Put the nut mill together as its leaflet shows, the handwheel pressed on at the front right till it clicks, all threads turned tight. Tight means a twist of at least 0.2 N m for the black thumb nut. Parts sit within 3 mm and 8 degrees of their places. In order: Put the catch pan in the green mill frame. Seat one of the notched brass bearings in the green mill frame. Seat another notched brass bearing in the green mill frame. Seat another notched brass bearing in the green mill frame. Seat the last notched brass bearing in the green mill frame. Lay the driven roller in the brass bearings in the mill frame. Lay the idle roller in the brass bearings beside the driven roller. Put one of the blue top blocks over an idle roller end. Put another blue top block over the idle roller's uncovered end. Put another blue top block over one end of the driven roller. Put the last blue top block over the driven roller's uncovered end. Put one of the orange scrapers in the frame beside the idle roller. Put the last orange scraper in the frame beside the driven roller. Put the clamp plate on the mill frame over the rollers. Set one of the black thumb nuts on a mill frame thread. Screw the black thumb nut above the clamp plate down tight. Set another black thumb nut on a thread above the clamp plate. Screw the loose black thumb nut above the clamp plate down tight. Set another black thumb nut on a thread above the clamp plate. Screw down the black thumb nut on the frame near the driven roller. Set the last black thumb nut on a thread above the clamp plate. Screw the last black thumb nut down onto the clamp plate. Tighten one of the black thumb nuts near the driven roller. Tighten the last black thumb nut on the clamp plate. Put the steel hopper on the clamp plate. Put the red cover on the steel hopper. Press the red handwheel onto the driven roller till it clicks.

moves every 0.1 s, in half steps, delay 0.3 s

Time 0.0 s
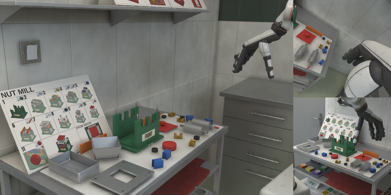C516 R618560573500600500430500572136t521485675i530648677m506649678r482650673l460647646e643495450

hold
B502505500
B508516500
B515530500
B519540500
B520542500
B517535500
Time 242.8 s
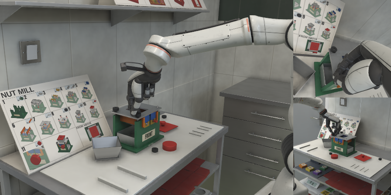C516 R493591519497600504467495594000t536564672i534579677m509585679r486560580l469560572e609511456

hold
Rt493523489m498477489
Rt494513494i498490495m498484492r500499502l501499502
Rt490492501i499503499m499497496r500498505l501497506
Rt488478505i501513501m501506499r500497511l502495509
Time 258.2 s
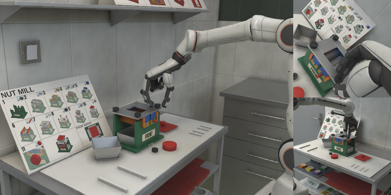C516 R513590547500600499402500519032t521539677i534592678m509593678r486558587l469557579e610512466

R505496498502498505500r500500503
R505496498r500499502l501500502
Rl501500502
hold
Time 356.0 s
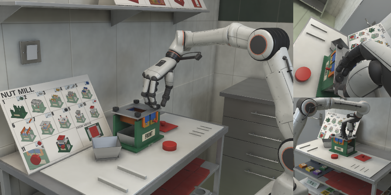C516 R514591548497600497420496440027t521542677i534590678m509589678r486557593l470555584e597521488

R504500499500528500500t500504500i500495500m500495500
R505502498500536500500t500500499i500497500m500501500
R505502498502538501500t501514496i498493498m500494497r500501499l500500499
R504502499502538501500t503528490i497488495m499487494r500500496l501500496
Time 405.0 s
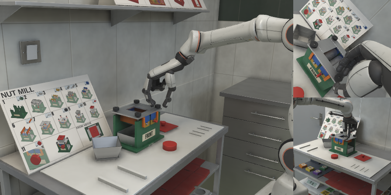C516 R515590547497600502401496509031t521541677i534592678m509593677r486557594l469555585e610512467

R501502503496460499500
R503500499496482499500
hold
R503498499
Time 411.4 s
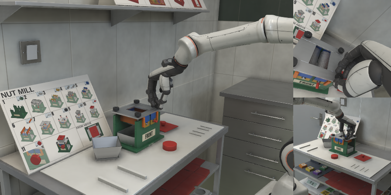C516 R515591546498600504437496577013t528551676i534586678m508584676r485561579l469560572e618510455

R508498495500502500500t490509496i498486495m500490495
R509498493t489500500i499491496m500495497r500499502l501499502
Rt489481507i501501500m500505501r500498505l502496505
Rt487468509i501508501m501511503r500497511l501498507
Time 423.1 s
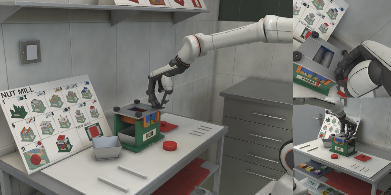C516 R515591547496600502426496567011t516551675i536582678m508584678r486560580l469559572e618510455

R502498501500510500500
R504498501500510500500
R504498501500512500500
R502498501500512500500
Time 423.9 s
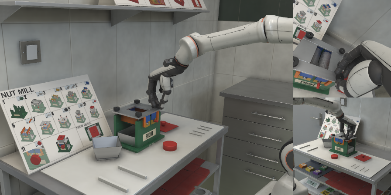C516 R515591547497600503436496576011t520551675i536582677m508586678r486561579l469559572e618510455

hold
R504498501500506500500
R504498501500510500500
R504498501500512500500t515535484i495481492m498478489
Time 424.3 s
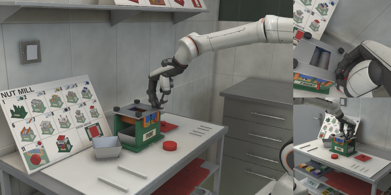C516 R515591547497600503438496578012t520551675i535582678m509586678r486561579l469559572e618510455

R504498501500512500500
R504498501500512500500
R504498501500512500500t517536484
R504498501498512499500
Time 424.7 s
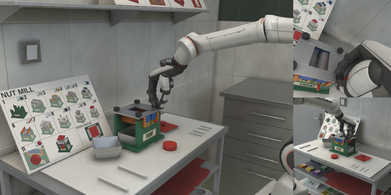C516 R515591547497600504442495581012t519551675i535582678m508586678r486561579l469559572e618510455

R504498501498512499500
R504498501500512500500
R504498501500514500500
R506498502500514500500
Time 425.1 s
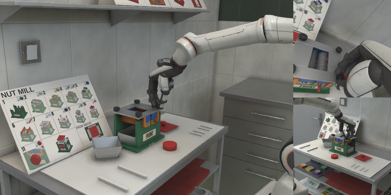C516 R514591546497600503447496585012t519551675i535582677m508586678r486561579l469559572e617510455

R506498502500514500500
R506498502500514500500
R505498504500514500500t520536484m500477488
R505498504498514499500
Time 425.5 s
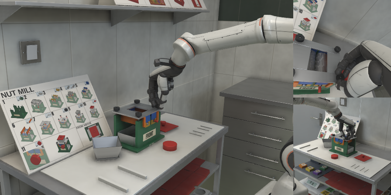C516 R514591546497600504453495588012t518551675i535581677m508587678r486561579l469559572e617510455

R505498504499514497500
R511496500499512497500t491523490i497485494m499479491
R511496493500512500500t488513495
R511496493500512500500
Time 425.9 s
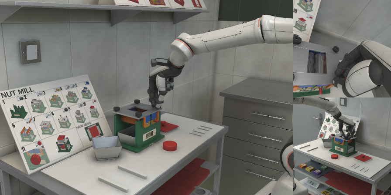C516 R513591547498600504460496591000t538571668i533579676m509584677r486561579l469559572e615511456

R511496493500510500500t488514494i496481493m499481491
hold
Ri496479492m498480491
R508498495t488515493
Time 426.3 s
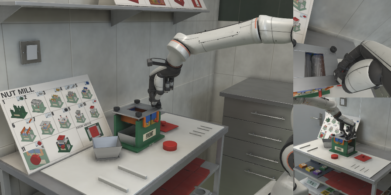C516 R514591547498600504467495594000t538572668i534582678m509583678r486561579l469559572e615511456

hold
Rt492514494
R511498493498502499500t492504498i497486494m500487493r500499502l501499502
Rt489484505i499499498m501500497r500498505l501497508
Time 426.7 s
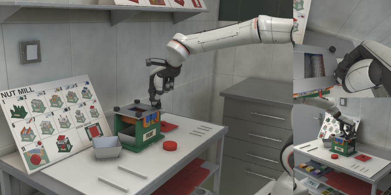C516 R514591547498600505468495595000t538572669i534582678m508583678r486561579l469559572e615511456

Rt487469508i500509500m501508500r500495510l501498507
Rt487469508i501510500m500509500r500497511l501498509
Rt485468508m500508500
Rt487483502i500503500m500503500r500501504l501499504
Rt495496500r500500502l500500502
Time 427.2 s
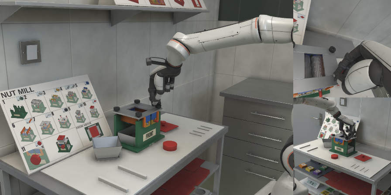C516 R514590547498600504469495595018t531551675i534589678m509590678r486557589l470556580e615510456

Rt499502500m500499500
Rt502504500m500499500
Rt501503500
R502496501
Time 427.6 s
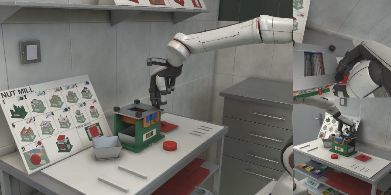C516 R515591547498600504469496595034t520537677i534593678m509593678r486557593l470556585e615511456

hold
R502492501500494500500
R503488499500486500500
R503490499500470500500
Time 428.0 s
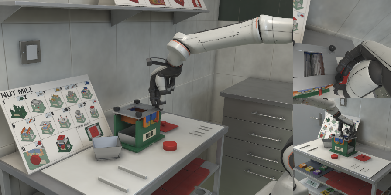C516 R515591547498600504469496595032t521540677i534592678m509593678r486557594l470556585e615511456

R503496499500454500500
R504500501500450500500
R506498502499452502500
R504496501499456502500
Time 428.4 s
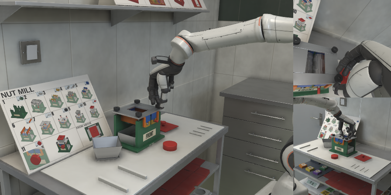C516 R515589546498600503449496586031t521540677i534592678m509593678r486557594l470556585e617510455

R503496503499456502500
R503498503499454502500
R504500501499454502500
R504500501499454502500
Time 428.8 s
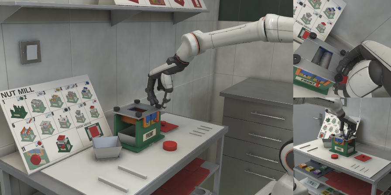C516 R515589547498600503422497563031t521540677i534592678m509593678r486557594l470556585e618510455

R501500503497450501500
R501500503497446501500
R501502503497442501500
R501502503497434501500
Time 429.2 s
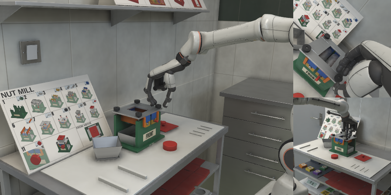C516 R515589547497600502405496532031t521540677i534592678m509593678r486557594l470556585e614511460

R501504503498428499500
R501504503498434499500
R502502501496448499500
R504502501496468499500
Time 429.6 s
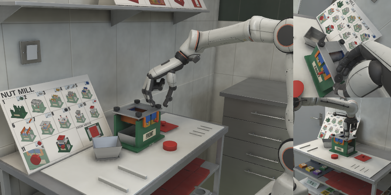C516 R515590548496600501401496484031t521540677i534592678m509593678r486557594l470556585e607514473

hold
hold
hold
R501498498i500499500
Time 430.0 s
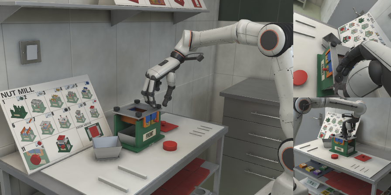C516 R515590548496600499409496459031t521540677i534592678m509593678r486557594l470556585e602517481

Rt500505500i500495500m500495500
R502500501
Rt500505500i500495500m500495500
R503500499498502499500t500504500i500495500m500495500
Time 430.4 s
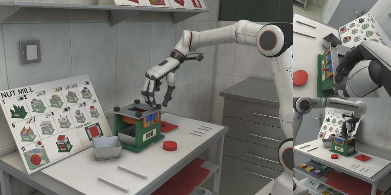C516 R515590548496600498409496459029t521541677i534591678m509592678r486557594l470556585e602517481

R503500497498514499500t500504500i500499500m500500499
R503500497500530500500t500504500m500501500
R505500498502536501500t500506498i499495498m500496498
R503498497502538501500t502519493i498487496m499487496r500501497l500500497
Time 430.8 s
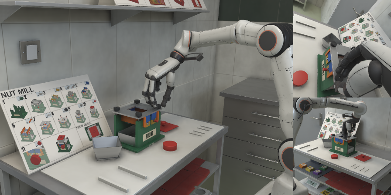C516 R515591548497600497407496463019t521546677i534587679m509587678r486557594l470556585e602517481

R503498497502538501500t504532487i497480493m499480492r500500496l501500496
R503496497502538501500t505536485i497480493m499479491r500500496l501501496
R503496497502538501500r500500496l501501496
R503496497502538501500i496483494r500500496l501501496
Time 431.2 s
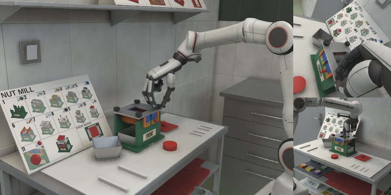C516 R515591548497600498401497490014t520550676i534584678m509586678r486557591l470556582e607514472

R503496497502536501500t509534486r500501496
R503496499502536501500r500501496l500501497
R504496499502526501500t513534486r500501496l500501497
R504496501502516501500
